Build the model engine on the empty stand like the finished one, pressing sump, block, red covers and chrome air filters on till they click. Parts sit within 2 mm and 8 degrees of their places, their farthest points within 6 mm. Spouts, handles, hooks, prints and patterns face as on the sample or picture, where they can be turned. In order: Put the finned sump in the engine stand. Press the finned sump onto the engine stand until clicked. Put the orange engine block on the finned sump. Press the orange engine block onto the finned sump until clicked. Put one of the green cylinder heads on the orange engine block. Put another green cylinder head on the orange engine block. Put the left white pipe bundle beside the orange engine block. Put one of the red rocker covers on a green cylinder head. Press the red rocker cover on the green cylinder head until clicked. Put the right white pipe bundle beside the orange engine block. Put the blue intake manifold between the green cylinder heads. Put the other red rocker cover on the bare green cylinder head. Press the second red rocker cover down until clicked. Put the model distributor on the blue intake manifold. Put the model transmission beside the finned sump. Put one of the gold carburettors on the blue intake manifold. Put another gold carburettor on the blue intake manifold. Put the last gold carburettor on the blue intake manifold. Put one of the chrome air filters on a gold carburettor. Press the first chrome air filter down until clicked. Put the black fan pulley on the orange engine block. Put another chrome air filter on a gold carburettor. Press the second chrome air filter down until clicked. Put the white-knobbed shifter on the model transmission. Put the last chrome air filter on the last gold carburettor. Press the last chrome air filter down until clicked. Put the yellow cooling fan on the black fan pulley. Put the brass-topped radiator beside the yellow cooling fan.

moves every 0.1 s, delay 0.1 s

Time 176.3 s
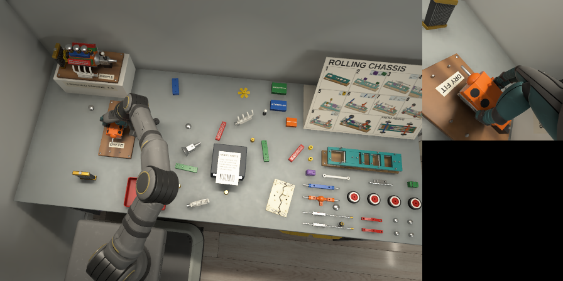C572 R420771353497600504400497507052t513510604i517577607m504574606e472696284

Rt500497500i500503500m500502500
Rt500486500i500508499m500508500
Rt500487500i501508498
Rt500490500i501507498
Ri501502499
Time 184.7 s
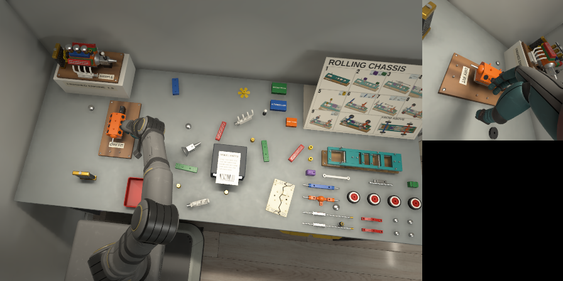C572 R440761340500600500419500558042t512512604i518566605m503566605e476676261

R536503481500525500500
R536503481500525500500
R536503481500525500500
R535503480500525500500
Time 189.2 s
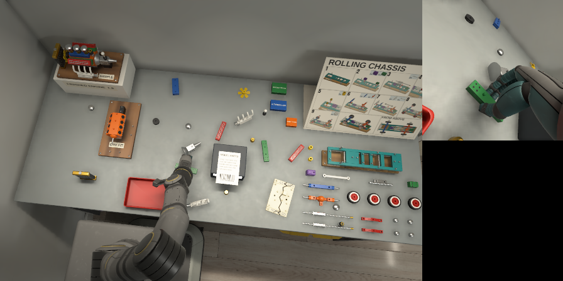C572 R483783317500600500522500598015t513524605i518552606m503551605e479673244

R500490501499499500500t501515496m501493498
R500477501498496499500i499492498
R500462501497493498500
R500448502495488497500
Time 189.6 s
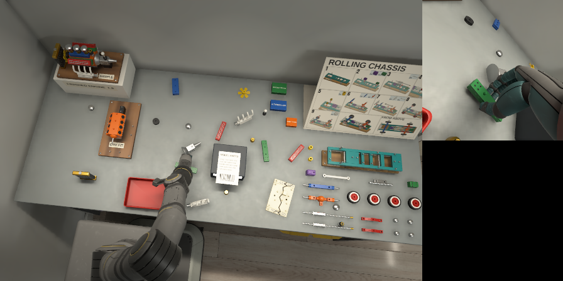C572 R483781317500600500521500598014t513525604i518552605m503551606e476671243

R498439502493485495500
R492442504492482495500
R483452508491480494500
R473468513490479494500
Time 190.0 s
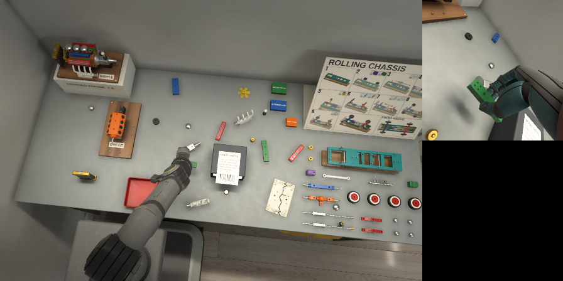C572 R482762317506600494506506600014t513525605i517552605m504551606e456662241

R465483518490478493500
R459493521490478493500
R456498523490478493500
R454500524490478494500
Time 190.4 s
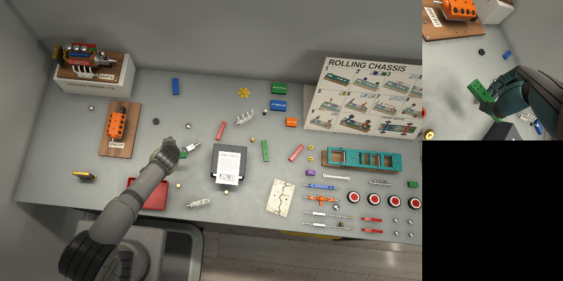C572 R473754322516598485483517597014t513525605i517552605m504551606e448661243

R454501524491478494500
R454501524491477494500t500514496i500492497m500492496
R454501523491477493500
R454501523490477493500
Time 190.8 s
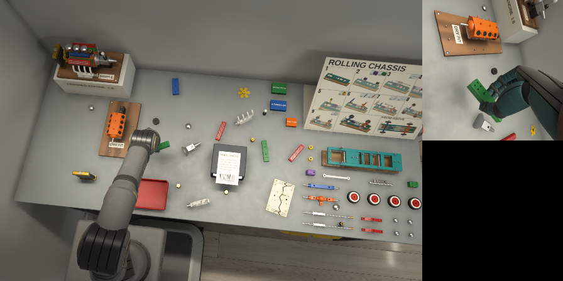C572 R458754329527594480462529588014t513525605i517552605m504551606e455663249

R454501523491478493500
R454501523491478493500
R454501523491478493500
R454501522490478493500
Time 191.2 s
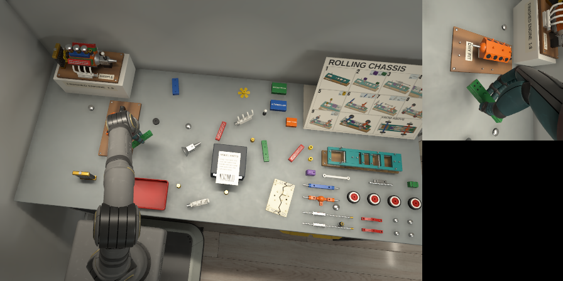C572 R444754336540589479444542572014t513525605i517552605m504550605e458667260

R454501522490478493500
R454500522491477493500
R454500522491477493500
R454500522491477493500
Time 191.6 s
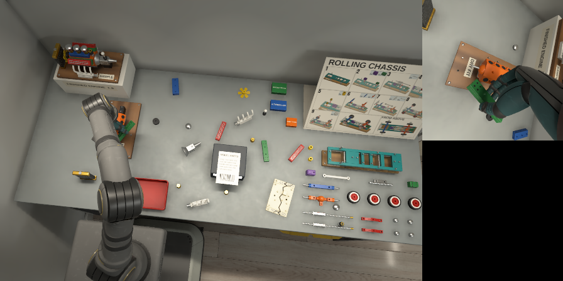C572 R429754343552583481433553551014t513524605i517552605m504550605e456675275

R454501521491478493500
R457504520491478493500
R461510518491479494500
R471518514492481494500
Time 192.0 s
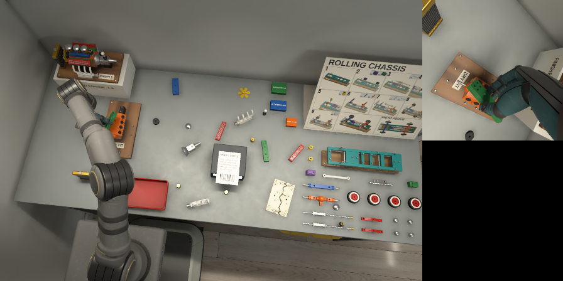C572 R414754351562577487427563527014t513524605i517552605m504550605e446686288

R484527508493484495500
R495527504495488496500
R503522501e499515507
R505513500
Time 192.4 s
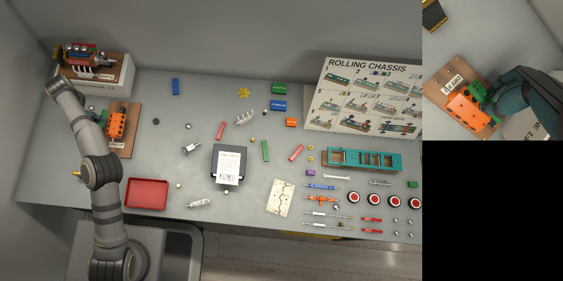C572 R407761354569572493428569507014t513524605i517552605m504550605e437697294

Rt499515496i500494498
R503502500
hold
hold
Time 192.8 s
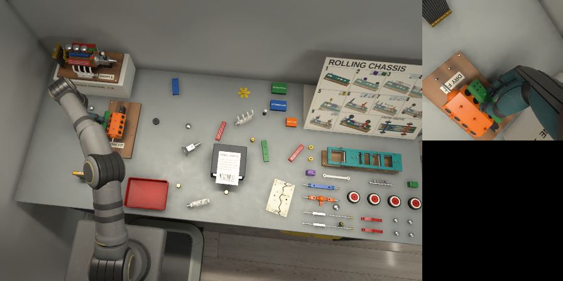C572 R408765355570572494429570505014t513524605i517552605m504550605e437699295

hold
hold
hold
R501499499
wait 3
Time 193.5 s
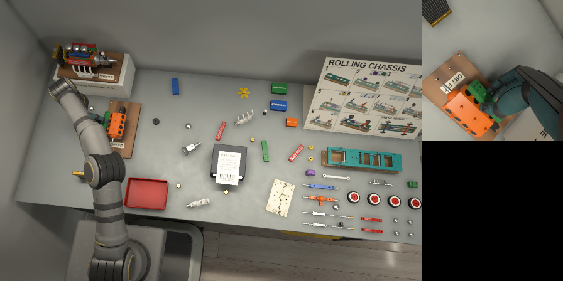C572 R408765354569572494428570505014t513524605i517552605m504550605e438699295

R502499499499497499500
R502499498498494498500
R503500498498494498500
R503501499
hold
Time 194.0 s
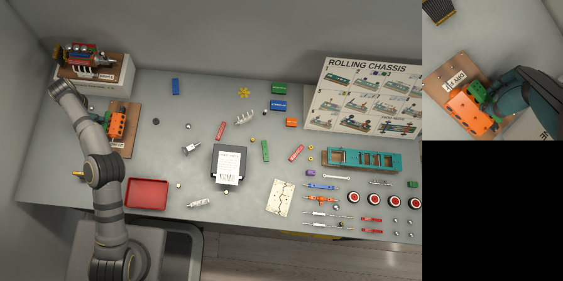C572 R409765354571571496429571501014t513524605i517552605m504550605e437699295

R503501500
R503502500
R504503499
R505504499
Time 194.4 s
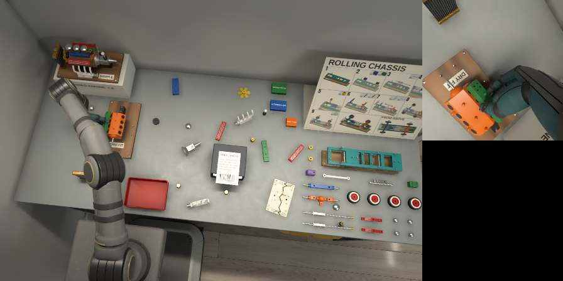C572 R409765354571570497430571499014t513524605i517552605m504550605e438699295

R506504499
hold
hold
hold
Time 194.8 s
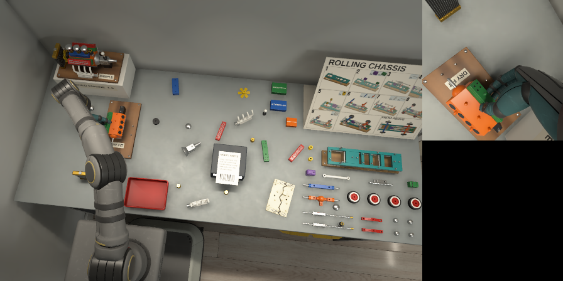C572 R411767354571570497430571499014t512524605i517552605m504550605e439699295

R501500500t501511497i500496499m500494498
Rt500504499i500499500m500498499
Rt500499500i500501500m500501500
R500499500t500499500i500501500m500501500
R497496500t500498500i500502500m500502500
R494492501t500498500i500503500m500503500
R491489501t500495500i500506500m500507500
R491489501t500495499i500506500m500508500
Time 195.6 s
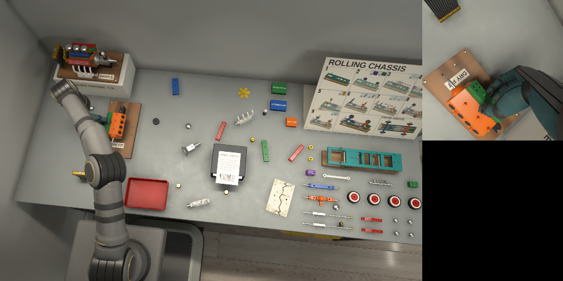C572 R410766354571570497430571499019t513522605i518554605m503552606e438699295

R493492500t500497499
R496495500
hold
hold
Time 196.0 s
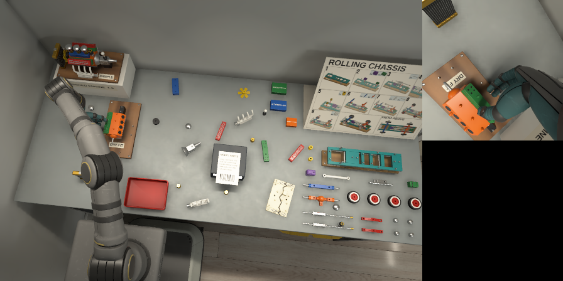C572 R407763354571570497430571499030t512518604i518560605m503561606e436699295

hold
R501494500
R501488500
R501478500
R501472500
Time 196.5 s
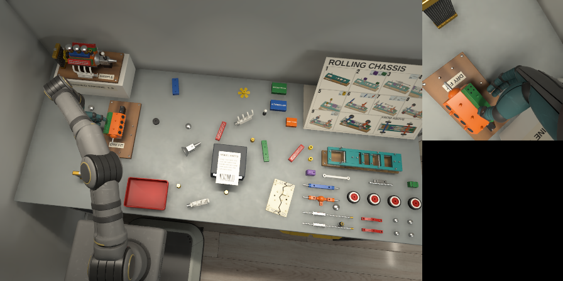C572 R407762354571570497430571499030t512518604i518560605m503561606e436698295

R501472500
R501477500
R501486500
hold
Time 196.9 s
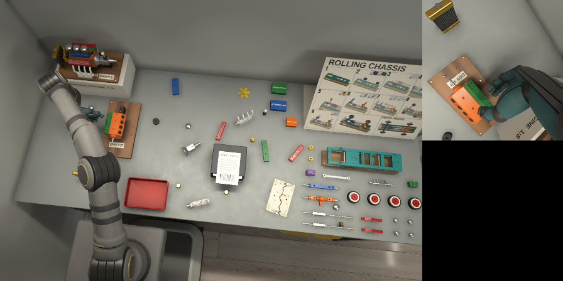C572 R407754354571570497430571499030t512518604i518560605m503561606e435696294

hold
hold
hold
B500497500
B500490500
